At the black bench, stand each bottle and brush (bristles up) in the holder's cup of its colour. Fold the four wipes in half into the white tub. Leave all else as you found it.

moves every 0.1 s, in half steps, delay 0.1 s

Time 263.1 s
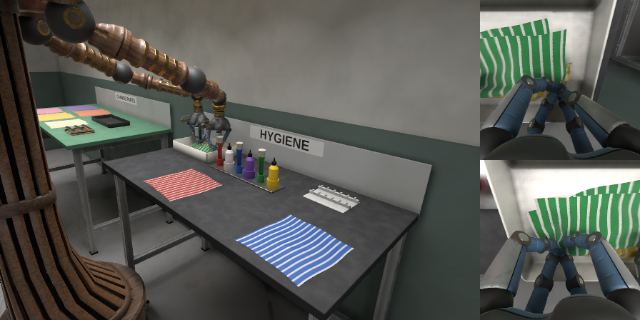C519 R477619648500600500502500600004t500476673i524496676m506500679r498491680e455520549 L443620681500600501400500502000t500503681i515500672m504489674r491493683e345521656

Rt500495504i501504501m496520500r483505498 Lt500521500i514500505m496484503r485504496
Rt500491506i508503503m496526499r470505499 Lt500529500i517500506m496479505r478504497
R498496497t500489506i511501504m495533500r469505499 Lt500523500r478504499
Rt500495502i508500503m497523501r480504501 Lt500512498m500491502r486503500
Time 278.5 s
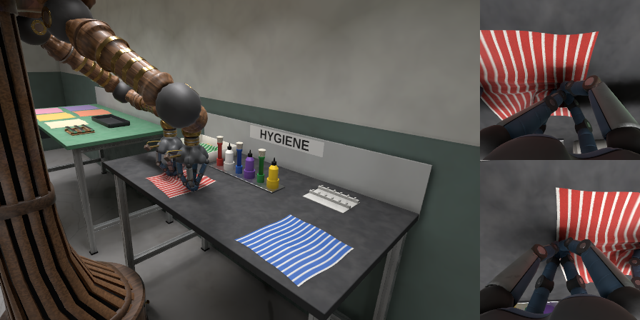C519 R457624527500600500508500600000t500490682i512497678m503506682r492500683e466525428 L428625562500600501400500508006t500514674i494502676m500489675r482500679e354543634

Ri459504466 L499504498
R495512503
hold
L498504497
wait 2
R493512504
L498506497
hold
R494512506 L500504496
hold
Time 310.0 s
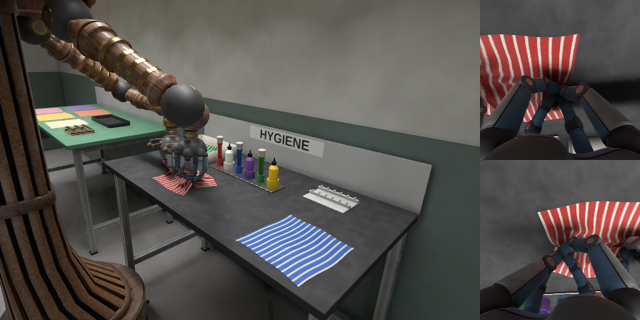C519 R455619533499600500511500599000t500508675i514499669m500521673r487503675e467526432 L430624568500600500400500507000t500503676i515499672m505485669r494493682e352542636

R500496500 L498502501i475501482r552507458
R499496498 L498498501
L498494501t500474480m495517489
L498490501t500474480
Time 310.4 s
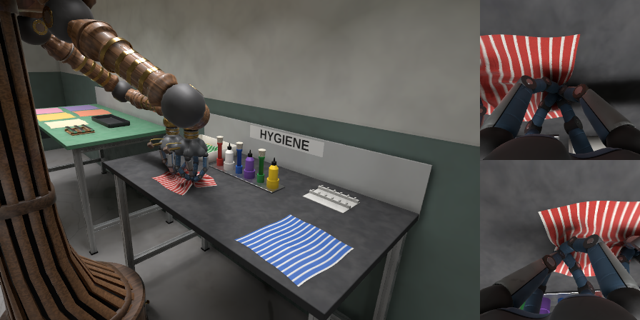C519 R456618533499600500511500599000t500508675i514499669m500521673r487503675e467526432 L430624568500600500400500507000t500502676i515499671m505486668r493492682e352542636

R499496498 L497486502
L497486502
R499496498 L497486499
R499496498 L497486499
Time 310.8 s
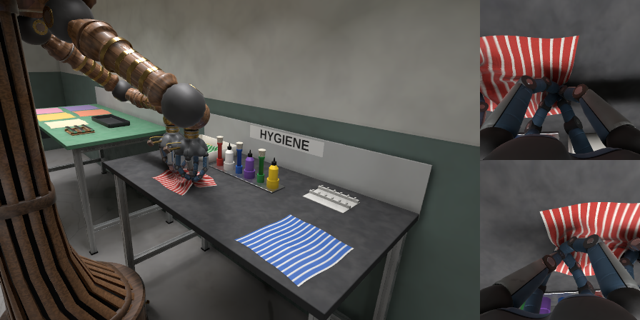C519 R456618533499600500511500599000t500508675i514499669m500521673r487503675e467526432 L430622569500600500400500507000t500502676i515499671m505486668r493492682e351542637

L497486499
R499498498 L497486499
R499498498 L497486499
R499496498 L498490501e508490502
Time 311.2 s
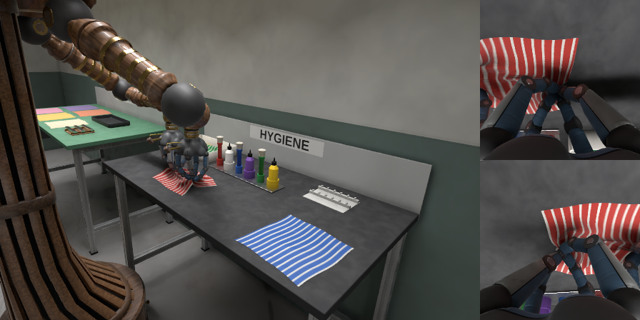C519 R456618533499600500511500599000t500508675i514499669m500521673r487503675e467526431 L430619568500600500400500507000t500502676i515499671m505486668r493492682e352541637

L498492501
hold
hold
hold
R497492499499496498500 L496492500
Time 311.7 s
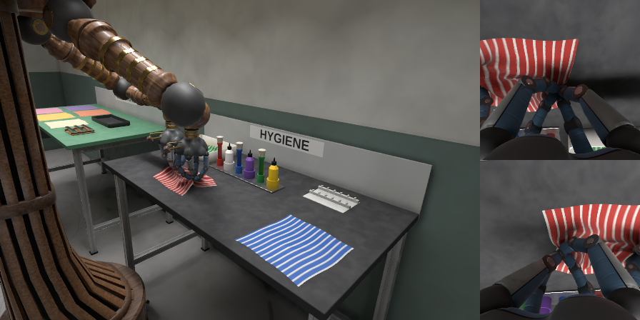C519 R457617533499600500511500599000t500508675i514499669m500521673r487503675e467525431 L430617568500600500400500507000t500502676i515499671m505486668r493492682e352539638

R499484498499492498500 L496484500
R500476500 L497476502
R498468501 L497470499
R498460501 L497460499
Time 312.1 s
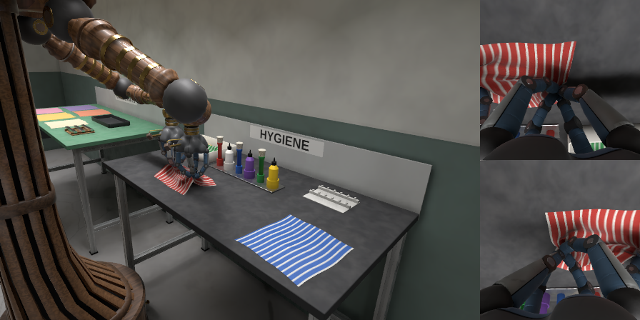C519 R457614532500600500507500600000t500508675i514499669m500521673r487503675e469523431 L430614569500600500400500507000t500502676i515499671m505486668r493492682e352539639

R501454502 L497454502
R499452503 L495452503e509480511
R498452505500498500500e516474505 L491452505e509478511
R498452508500496500500 L490452508500496500500e504482511
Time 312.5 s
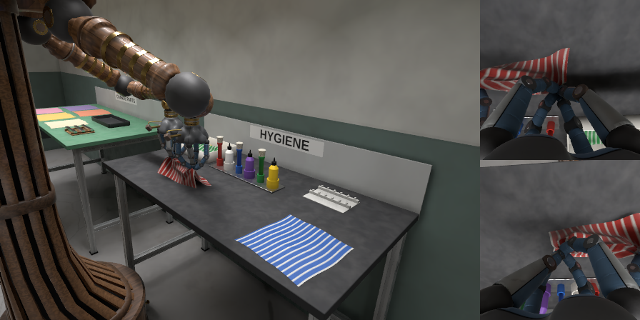C519 R457604533500600500507500600000t500508675i514499669m500521673r487503675e470519431 L429604569501600500400501507000t500502676i515499671m505486668r493492682e353535641

R497454511500496500500 L490454510500494500500
R497456515500496500500 L486456512501494502500
R493456520500494500500 L485458518
R489462525 L481464524500496500500t500474480
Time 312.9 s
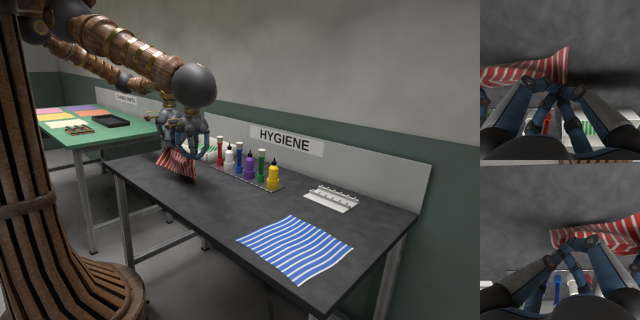C519 R457595535500600500504500600000t500508675i514499669m500521673r487503675e474514433 L427595571500600500400500504000t500502676i515499671m505487668r493491682e353532644

R485470531500498500500 L478470531500496500500
R480480538 L476480534
R478488542500498500500 L475488537500498500500e471490525
R475494541 L472492541i475501482
